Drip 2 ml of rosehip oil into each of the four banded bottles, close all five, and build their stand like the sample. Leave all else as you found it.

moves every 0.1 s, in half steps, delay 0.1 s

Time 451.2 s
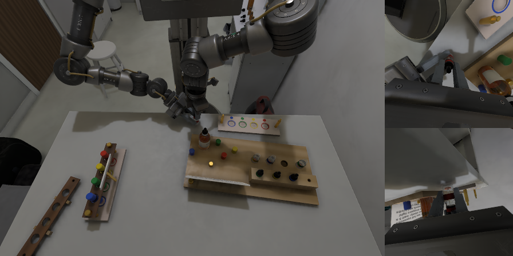C557 R504660364575553460548500588023e390607386 L503651364500600500531500405020e554551351

L500500500500610500500e487480499
L502500501498610499500e496494500
L502500501498612499500
L500500500500610500500e500500500
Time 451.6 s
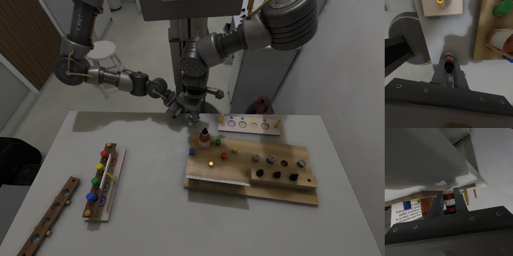C557 R504660364575553460547500588023e390607386 L503651364500600500452500412020e552548351

L500500500500610500500
L500500500500610500500e504508500
L500500500498610499500
L502500501498608499500e500500500
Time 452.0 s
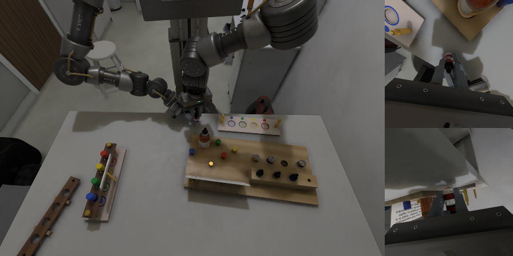C557 R504660364575553460547500588023e390607386 L503651364500600500403500475020e552548351

L502500501500610500500
L502502501500612500500e500500500
L502500501500610500500e504506500
L502500501500610500500e504506500
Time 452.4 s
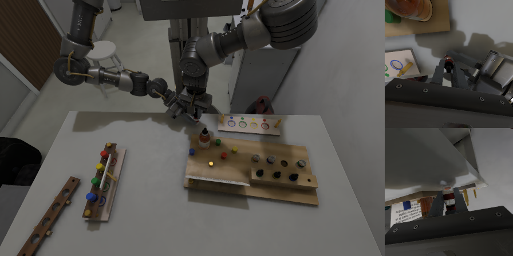C557 R504660364575553460547501588023e390607386 L503652364500600500415500553020e551547351

L503500499500608500500e500500500
L502502501500610500500
L500500500498608499500e500502500
L500500500498604499500
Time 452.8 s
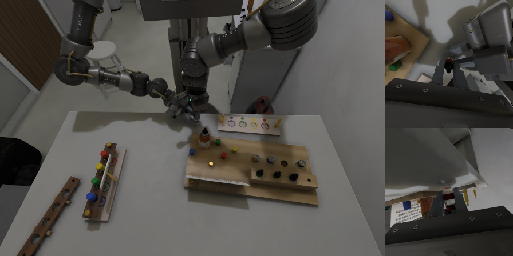C557 R504660364574553460547501588023e390607386 L503652364500600500480500598020e551547351

L502500501500584500500e500500500
L502500501500560500500e507506500
L501500503500538500500
L501500503500520500500
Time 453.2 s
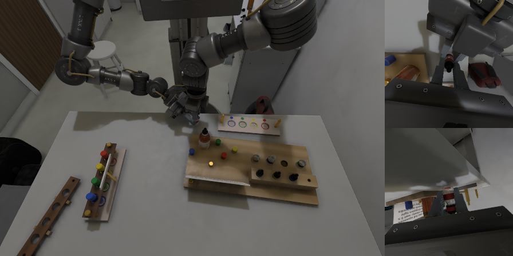C557 R504660363573553458550500587023e390608387 L503652364500600500539500592020e552548351

hold
hold
L501500503502508501511
hold
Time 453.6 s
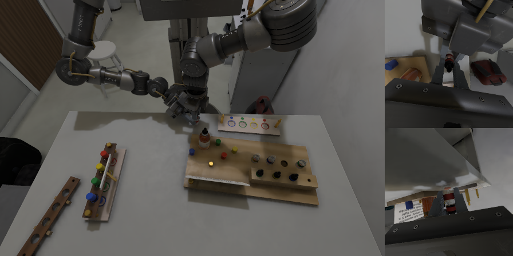C557 R504660363573553457551500586023e391608388 L503652364500600499544501590020e552548351

hold
hold
L500498500
L500492500
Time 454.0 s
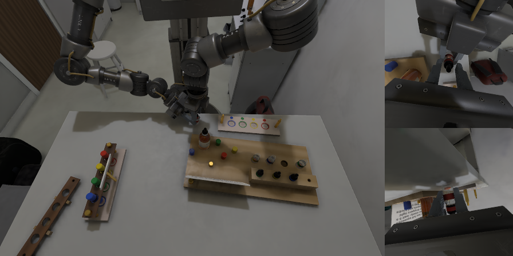C557 R504660364575553460547500588023e390607386 L503652364500600500546500589031e552548351

L500480500
L500462500
L502444497
L507432488
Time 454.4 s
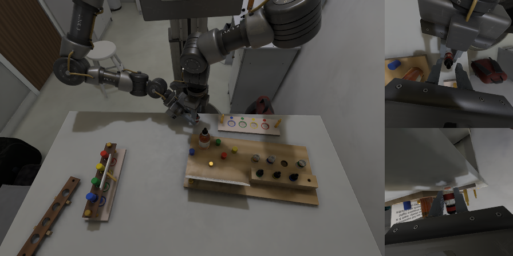C557 R504660364575553460547500588023e390607386 L503647364500600500547500588031e552545351

L516426472
L528428452
L543438430501500498505
L552456415
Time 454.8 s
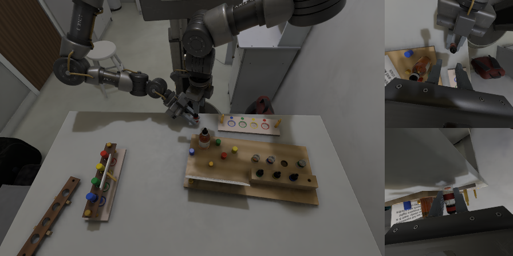C557 R504660364575553460547500588023e390607386 L506632358499600500547500588031e559532350

L558472402500500500500
L559494400
L558514404
L553534413
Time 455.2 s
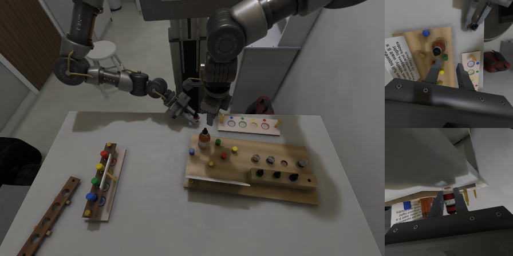C557 R504660364575553460547500588023e390607386 L518626339500600500547500588036e570526350

L546552425
L530566448
L515574470
L506572490
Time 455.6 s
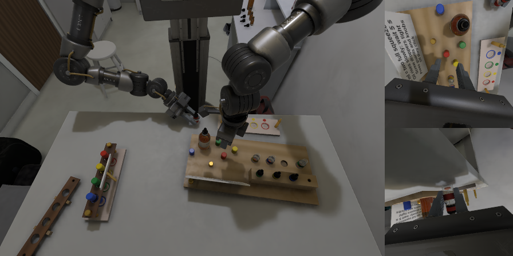C557 R504660364575553460547500588023e390607386 L528636323500600501547499588036e572534350

L501562498
L499544502
L499526502
L499512502
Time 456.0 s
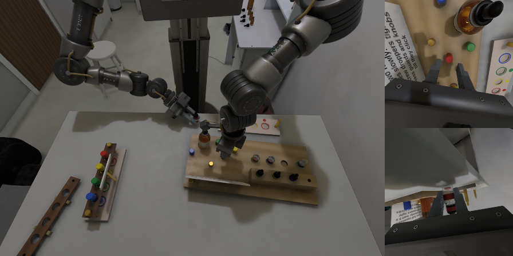C557 R504660364575553460547500588023e390607386 L529649321500600501547500588036e569543350

hold
L500500500
hold
L500502500
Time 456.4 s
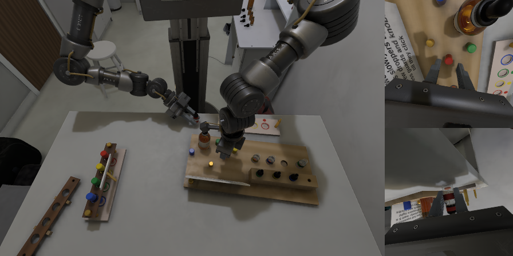C557 R504660364575553460547500588023e390607386 L529651321500600500547500588036e569545350

L498508499
L497518501
L497532501
L500538500
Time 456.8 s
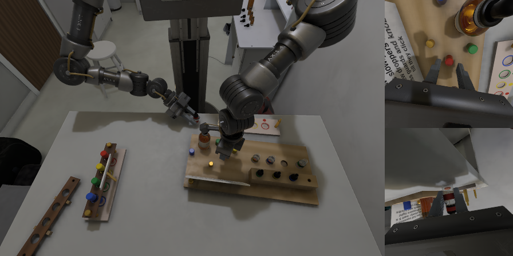C557 R504660364575553460547500588023e390607386 L528653321500600500547500588036e568546350

L500528500
L500516500
hold
L500502500
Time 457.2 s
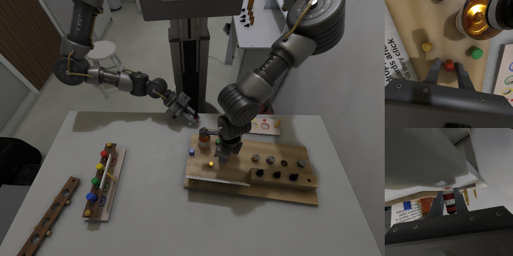C557 R504660363575553460547500588023e390607386 L528659321500600500547500588036e567551351

L500500500500500500464
hold
hold
hold
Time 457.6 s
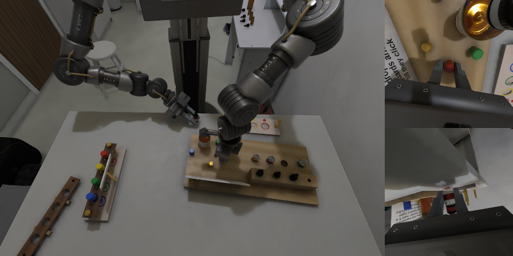C557 R504660364575553460547500588023e390607386 L528659321500600500547500588020e566551351

hold
hold
L500492500
L500480500
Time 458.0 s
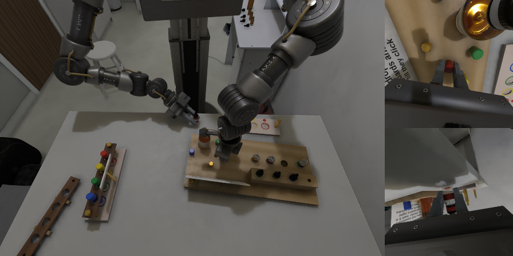C557 R504660364575553460547500588023e390607386 L528659321500600500547500588019e566551351

L500462500
L500448500
L502434501
L501426503500500500500
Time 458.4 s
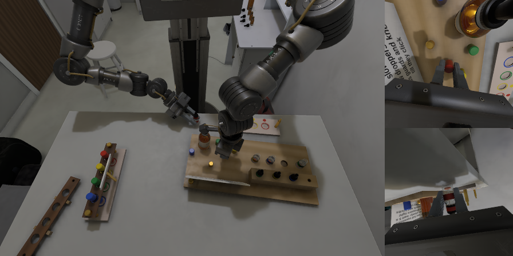C557 R504660364575553460547500588023e390607386 L528652321500600500547500588019e568545350

L496420507
L490422517500498500500
L479432539500494500500
L466442559500492500500
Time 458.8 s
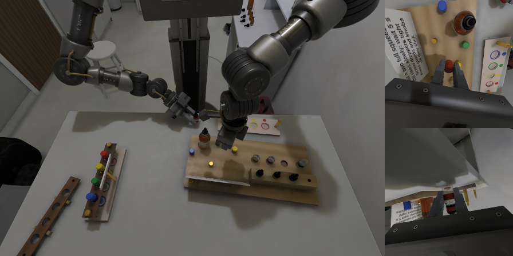C557 R504660364575553460547500588023e390607386 L527635323500600499546501589019e572533350

L454462578503490499500
L445480590503488499500
L440502599500486500500
L441518600500486500500
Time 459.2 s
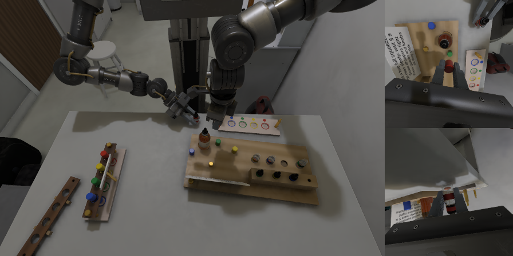C557 R504660364575553460547500588023e390607386 L518626338500600500540500592019e570528350

L444538595502488501500
L450552585502490501500e440544500
L464552562500492500500e448546502
L476544541500494500500e466540503
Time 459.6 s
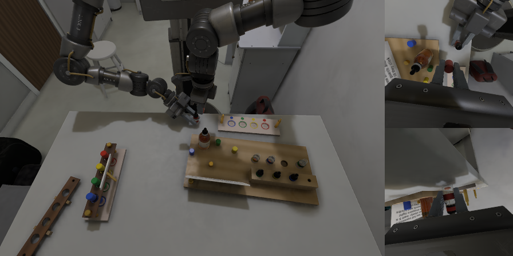C557 R504660364575553460547500588023e390607386 L506633358500600500531500595019e559535350

L488528521
L496514507
hold
hold
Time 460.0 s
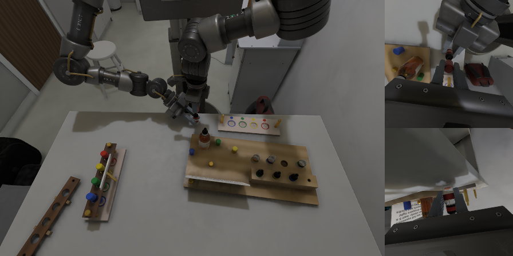C557 R504660364575553460547500588023e390607386 L503640364500600500528500596019e554541350

hold
L500508500
L499516502
L499526502
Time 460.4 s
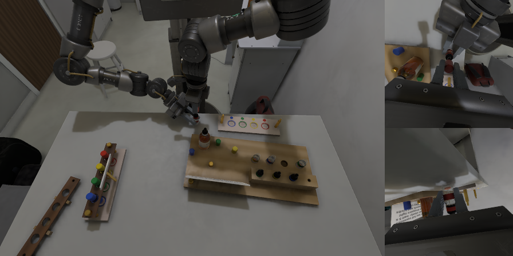C557 R504660364575553460547500588023e390607386 L503641364500600500528500596019e554542350

L497532501
L499532502
L500526500
L501520498
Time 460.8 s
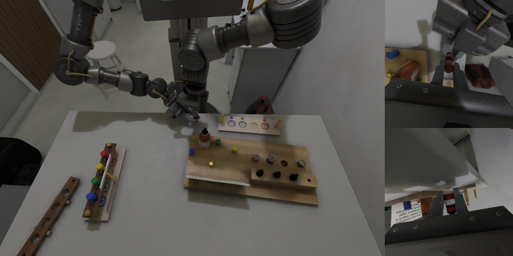C557 R504660364575553460547500588023e390607386 L502647365500600500528500596019e553547351

L501524498
L501526498
L501528498
L501530498
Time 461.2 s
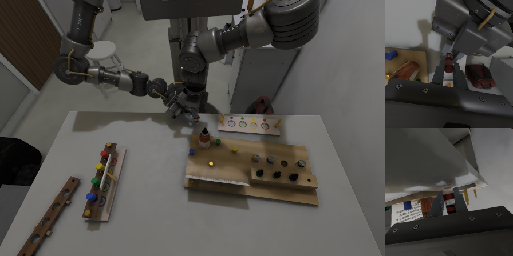C557 R504660364575553460548500588023e390607386 L502648364500600500529500596019e553548351

hold
hold
L501522498
L501514498
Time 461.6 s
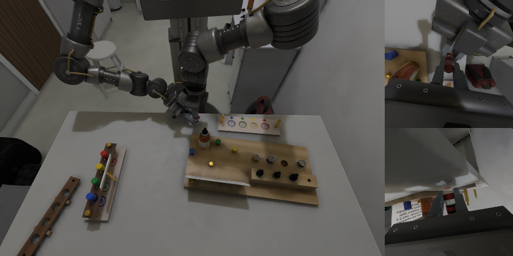C557 R504660364575553459548500588023e390607386 L502648364500600500529500596019e553548351

L501502498
L503492499
L500490500
L500492500
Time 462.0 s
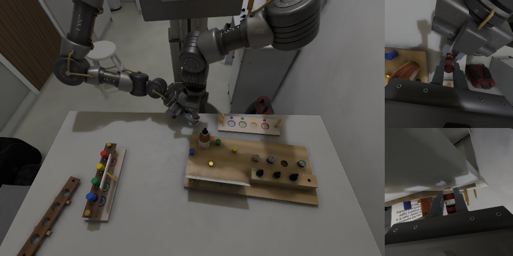C557 R504660363575553460547500588023e390607386 L502648364500600500529500596019e553547351

hold
hold
hold
L500496500500500500511
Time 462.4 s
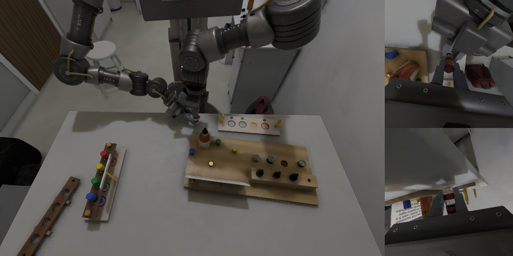C557 R504660363575553460547500588023e390607386 L502647364500600500528500596019e553547351

hold
hold
hold
R500500500 L500498500
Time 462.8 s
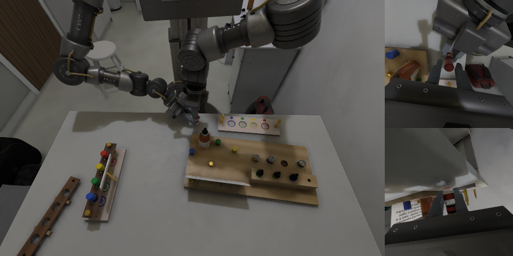C557 R504660364575553460547500588023e390607386 L502646364500600500528500596030e553546351

L500490500
L505480496500492500500
L513470489500476500500
L524466479500456500500
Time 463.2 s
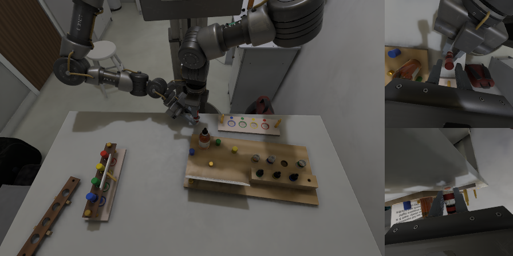C557 R504660364575553460547500588023e390607386 L503644364500600500526500596030e554545351

L535468467500432500500
R500496500 L544478456500412500500
R500488500 L552490451500398500500
R503472499 L554496448500392500508
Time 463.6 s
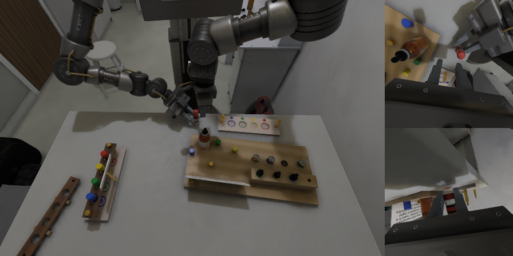C557 R504660364575553460547500588023e390607386 L510638357500600500479500598030e563541350

R507456500 L555500449500392500500e560508505
R521440500 L554500448500390500500e554508506
R543432502 L555500446500390500500e545494506
R570434499500502500500e560510461 L555500446500390500500e541488505
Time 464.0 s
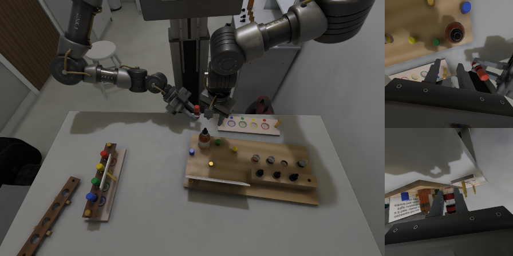C557 R506651363574553460548500588023e390605384 L521637346500600500415500553038e576543351

R592448498500504500500e588522461 L555500446500392500500e542498508
R608466498e609528469 L556500447500390500500e542510508
R617482499500502500500e618526481 L556500447500390500500
R616496501500502500500e617524490 L553500450500392500500e530506508
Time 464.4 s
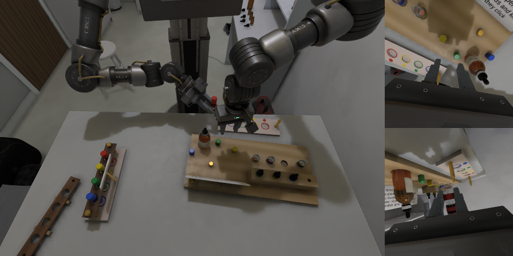C557 R524640363574553458549500587023e407608376 L533637334500600500404500473038e585543352

R614506500500504500500e617520499 L553500450500392500500e522496506
R611520500500504500500e614516507 L554500448498392499500e520500505
R611532500e611514516 L554500448498390499500e518510506
R599538500500502500500e598510523 L554500448500390500500e511502504
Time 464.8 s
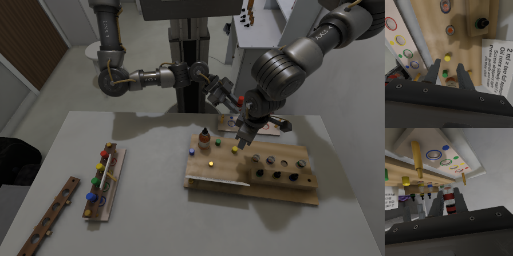C557 R549641363573553457551500586023e433613376 L545637323500600500453500412038e591544354

R578536502e577506522 L555500446500392500500e504498500
R550528502e553502517 L553498445500392500500e498496499
R525516501e527502509 L551500449500390500500e496504500
R507508500e510500503 L550498450500394500500
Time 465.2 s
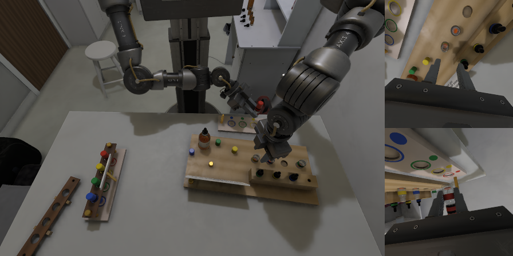C557 R567648363572553456552500585023e450614380 L557637312500600500533500406038e592544354

L549502452500398500500e483510493
L543502458500414500500e480506495
L533500468498438499500
L520502482498460499500
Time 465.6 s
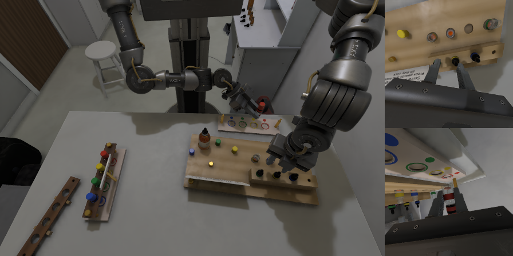C557 R568649363572553456552500586023e451614380 L567638302499600500587501452038e589546354

L507504492501482498500
L502504497501494498500
hold
hold
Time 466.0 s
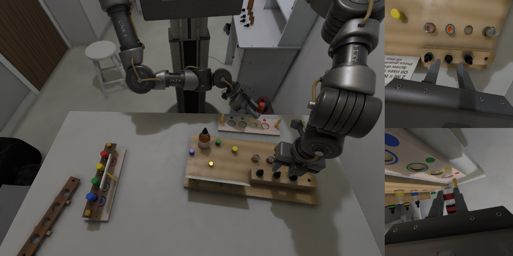C557 R568649363572553456552500586023e451614380 L570638299500600500595500469038e586547353

hold
R506502497500502500500 L499506502
R514506492 L497518501
R528514484 L498532499499500502500
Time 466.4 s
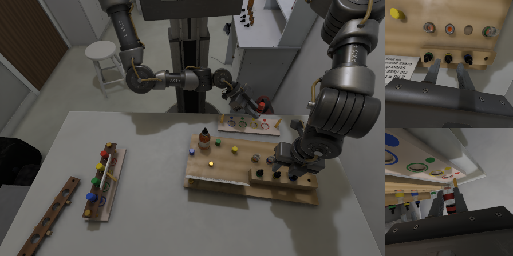C557 R568650363572553456552500585023e452614381 L570639299500600500595500469038e586548353

R538520478 L500542500
R541522478 L502538501
R537520480 L500526500
R523514488 L500512500
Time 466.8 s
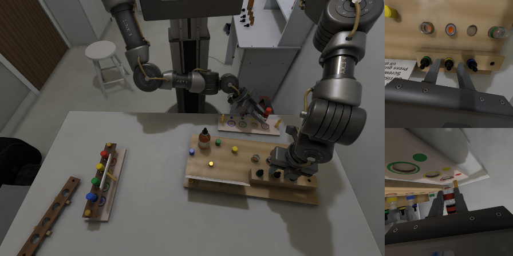C557 R576654358572553456553500585023e459613382 L570646299499600500595501469038e584553353

R510510494 L500504500500500500462
R504512498
R501514498
R500512500
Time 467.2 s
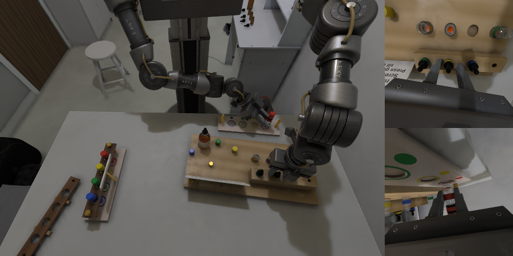C557 R579657357572553456553500585023e464612384 L570648299499600500595501469028e583554354

R500508500
hold
hold
L500500500
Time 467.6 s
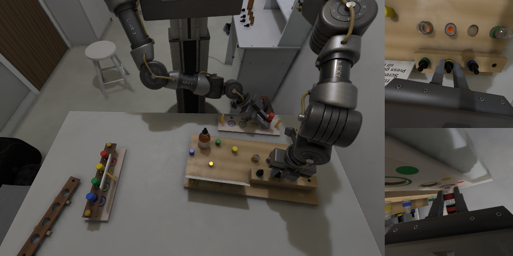C557 R579658357572553455553500585023e464613384 L570648299499600500595501469020e583554353

hold
R500502500500498500511
hold
R500502500500500500500
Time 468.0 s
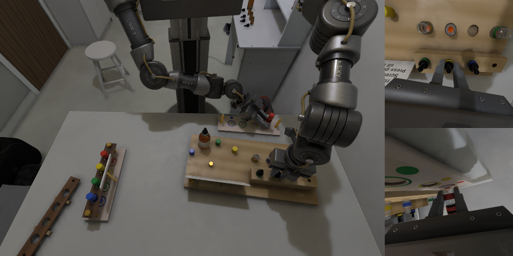C557 R579658357572553456552500585023e464613384 L569648299499600500595501469020e583554354

hold
R499498502 L500498500
R493494505 L500490500
R485488510e483500490 L499480502
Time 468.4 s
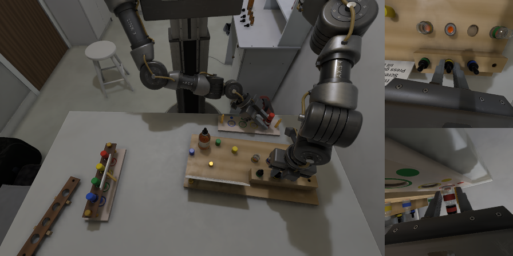C557 R579659357572553456552500585034e464613384 L570648299499600500595501469020e583554353

R478476515 L499466502
R475462515 L499454502
R482450510 L497452505500496500500
R491440504 L492458514501486498500e521464503
